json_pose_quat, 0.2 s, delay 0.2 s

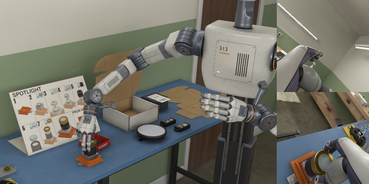R 334 -552 76, -1 0 -100, 96 28 -1, 49, tips 14 12 125, 24 77 125, 5 76 125, -10 41 57, -21 41 52. L 596 42 523, 22 -97 10, -89 -24 -39, 96, tips 15 12 123, 21 -106 124, 4 -106 125, -13 -107 122, -28 -104 102. Base. Camera 1896 445 1043, -84 -41 -35, -45 89 4
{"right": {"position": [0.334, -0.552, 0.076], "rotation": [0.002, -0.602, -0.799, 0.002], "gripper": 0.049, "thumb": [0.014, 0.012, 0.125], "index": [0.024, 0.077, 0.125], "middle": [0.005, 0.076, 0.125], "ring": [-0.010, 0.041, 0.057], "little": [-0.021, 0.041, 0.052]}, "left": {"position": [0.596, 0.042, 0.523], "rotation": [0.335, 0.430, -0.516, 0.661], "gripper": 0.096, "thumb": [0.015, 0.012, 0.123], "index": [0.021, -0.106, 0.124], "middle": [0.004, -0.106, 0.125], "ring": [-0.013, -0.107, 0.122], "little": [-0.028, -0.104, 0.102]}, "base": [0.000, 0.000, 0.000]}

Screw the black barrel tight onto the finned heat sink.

{"right": {"position": [0.332, -0.550, 0.075], "rotation": [0.001, -0.803, -0.597, -0.001], "gripper": 0.035, "thumb": [0.020, 0.052, 0.113], "index": [0.021, 0.055, 0.120], "middle": [0.005, 0.055, 0.118], "ring": [-0.011, 0.042, 0.056], "little": [-0.021, 0.041, 0.051]}, "left": {"position": [0.597, 0.042, 0.523]}}
